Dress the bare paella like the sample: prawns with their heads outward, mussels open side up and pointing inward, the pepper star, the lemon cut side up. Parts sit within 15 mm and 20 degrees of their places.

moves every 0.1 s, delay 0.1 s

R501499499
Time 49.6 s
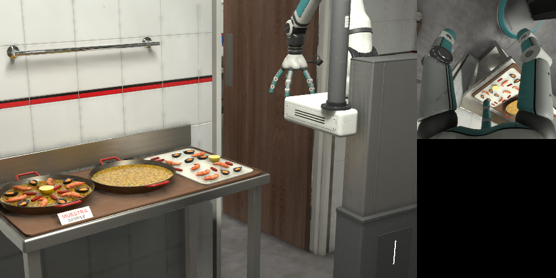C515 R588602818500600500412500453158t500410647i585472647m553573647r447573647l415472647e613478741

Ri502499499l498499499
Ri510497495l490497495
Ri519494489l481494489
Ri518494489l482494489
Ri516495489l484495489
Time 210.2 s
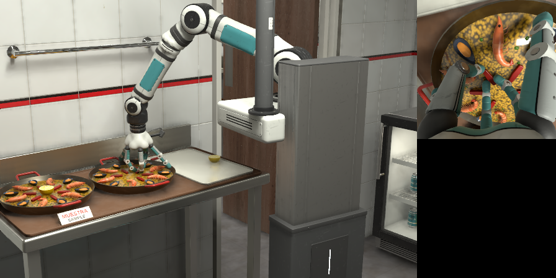C515 R436667767501599511460511409028t500480646i605466636m514519646r487518647l395466636e494526732

Rt500494500i502499498m503504500r498504500l498499498
Ri504498496m502503500l496498496
Rm500501500r499502500
R502498499i507498494r499501500l493498494
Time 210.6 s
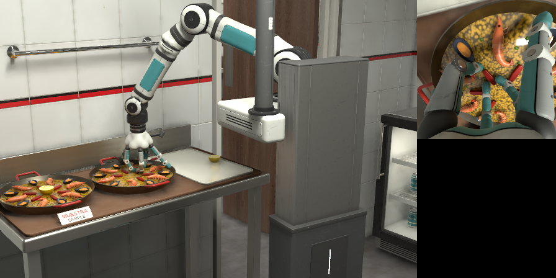C515 R436667767501599511460511409036t500475646i605466636m516522646r485521647l395466636e494526732

R502494500t500499500i507498494l493498494
R501489501i506498494l494498494
R502485505500503500500i503499497l497499497
R503484509500507500500
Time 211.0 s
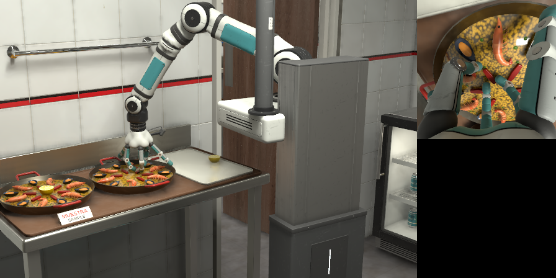C515 R436665767501599511460511409038t500473646i611464631m516522646r484522647l389464631e495524731

R503486512499512500500i503499497l497499497
R503490514499516500500t500501500i502499498m499499500r501499500l498499498
R503493516499518500500
R504495516499519500500t500502499i500500499r501498499l500500499
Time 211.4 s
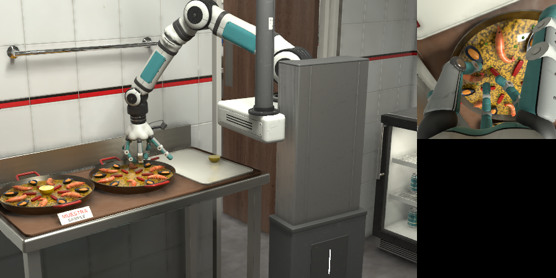C515 R436659772503599510445510417038t500473646i611464631m516522646r484522647l389464631e497522733

R504496516499519501500t500502500i502500498m499498500r501498500l498500498
R504498515499518501500i501500499r501498499l499500499
R504498516499518500500t500501500i501500499l498500499
R504498516499518500500t500499500i504499496m501500500r500501500l496499496
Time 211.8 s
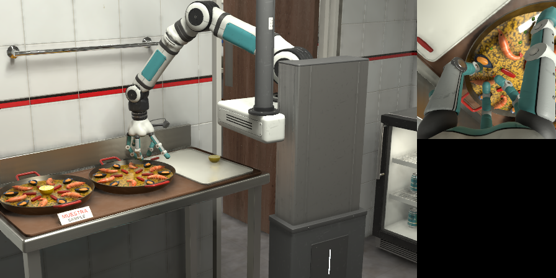C515 R438658780505600507424508436033t500475646i609465633m514520646r485520646l391464633e498524738

R504498516499518501500t500501499i503499497m499499499r501499500l498499498
R504498517499518501500t500500501i505498496m500500501r500500501l497499497
R504498516499518501500t500501500i503499497m499499500r500499500l501500500
R504498516499519501500t500501500i501499499l503501502
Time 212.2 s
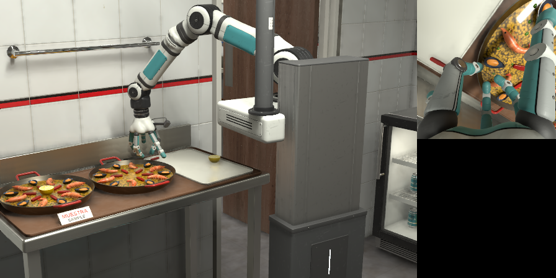C515 R439657787506600504409507459032t500476646i609465633m514519646r486519646l388464630e499527742

R504498516499519501500t500500501i502499498m500501500r500501500l499500499
R504499516499518501500t500500501m500501500r500501500
R504498516500518501500
R503498516500518501500
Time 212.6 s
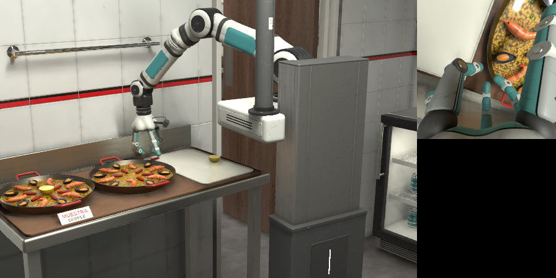C515 R440657794505600500401505487032t500476647i612463630m514520647r486520646l388464630e501530746

R504499516499518501500
R504500516499518501500
R504499517500519501500
R505500516500519501500
